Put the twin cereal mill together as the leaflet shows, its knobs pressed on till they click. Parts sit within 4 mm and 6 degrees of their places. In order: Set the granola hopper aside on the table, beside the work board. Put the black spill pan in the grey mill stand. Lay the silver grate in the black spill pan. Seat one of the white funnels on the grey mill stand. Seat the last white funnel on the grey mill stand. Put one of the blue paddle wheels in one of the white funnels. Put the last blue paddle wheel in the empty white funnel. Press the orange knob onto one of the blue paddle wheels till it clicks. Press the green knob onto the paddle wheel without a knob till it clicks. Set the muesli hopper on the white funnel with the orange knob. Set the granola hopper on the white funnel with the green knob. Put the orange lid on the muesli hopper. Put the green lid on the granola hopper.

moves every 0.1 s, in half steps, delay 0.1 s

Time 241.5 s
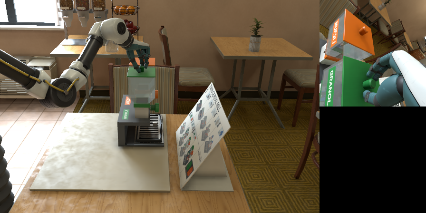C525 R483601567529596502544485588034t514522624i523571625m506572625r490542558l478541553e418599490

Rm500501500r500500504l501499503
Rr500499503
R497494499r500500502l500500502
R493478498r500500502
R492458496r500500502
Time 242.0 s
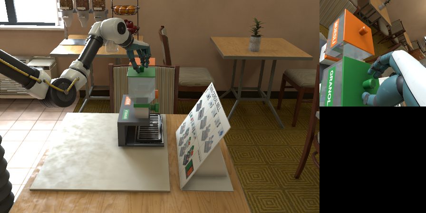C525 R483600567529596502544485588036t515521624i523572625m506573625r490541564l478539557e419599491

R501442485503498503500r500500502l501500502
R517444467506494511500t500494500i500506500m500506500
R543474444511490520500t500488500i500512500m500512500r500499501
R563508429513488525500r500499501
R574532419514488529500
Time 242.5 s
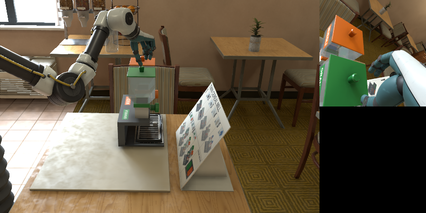C525 R490592558518598509541484590055t515512624i523582625m506583626r490540566l479539559e432590477

R576536418514486531500
R575536421514486531500
R572534426514488529500
R563528435513490525500
R553524445511492522500
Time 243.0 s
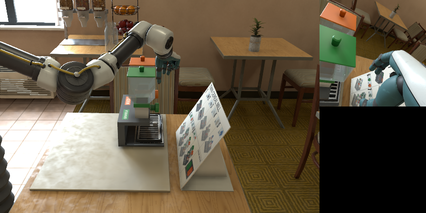C525 R508602538490597521535483592060t515509624i523584625m506584625r490540566l479539559e442576460

R543520452510492518500
R534518462507494515500
R520512472505494509500
R506506485502496506500
hold
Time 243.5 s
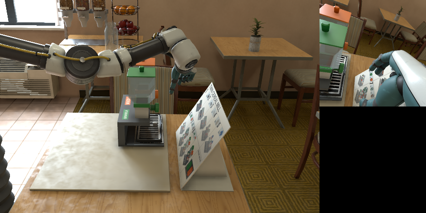C525 R517607530478594527532481593060t515509624i523584625m506584625r490540566l479539559e445566471

hold
hold
hold
hold
R491496497
R488496496
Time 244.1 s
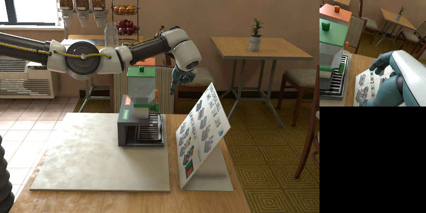C525 R517607530478594526532482593060t515509624i523584625m506584625r490540566l479539559e445566471

hold
hold
hold
hold
hold
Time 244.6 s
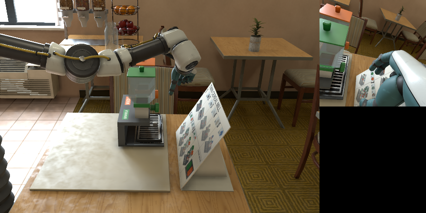C525 R516607530478594526532482593060t515509624i523584625m506584625r490540566l479539559e445567470

hold
hold
hold
hold
hold
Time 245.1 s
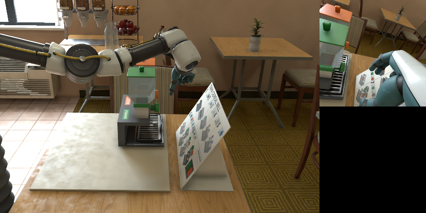C525 R516607530478594526532482593060t515509624i523584625m506584625r490540566l479539559e445567470

done
